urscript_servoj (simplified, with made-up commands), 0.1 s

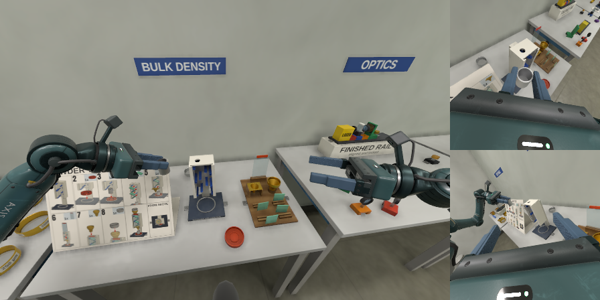R joints -11 68 17 124 -45 44 -43, 406 -220 370, 44 89 -13, 86 -45 -24, 110. L joints 29 54 -11 126 -102 68 -3, 470 192 336, 57 -62 -53, -73 -68 0, 31. Torso joints 378. Base. Camera 119 0 607, 84 0 -54, 0 -100 0
right: servoj([-0.1950, 1.1820, 0.2962, 2.1707, -0.7922, 0.7619, -0.7582])
right: rq_move(0)
left: servoj([0.4992, 0.9374, -0.1879, 2.1923, -1.7874, 1.1806, -0.0603])
left: rq_move(184)
set_torso([0.378])
set_base([0.000, 0.000, 0.0000])

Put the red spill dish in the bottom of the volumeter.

right: servoj([-0.1660, 1.1903, 0.1124, 2.2419, -0.8655, 0.4760, -0.6686])
right: rq_move(19)
left: servoj([0.4983, 0.9376, -0.1867, 2.1924, -1.7861, 1.1798, -0.0611])
left: rq_move(196)
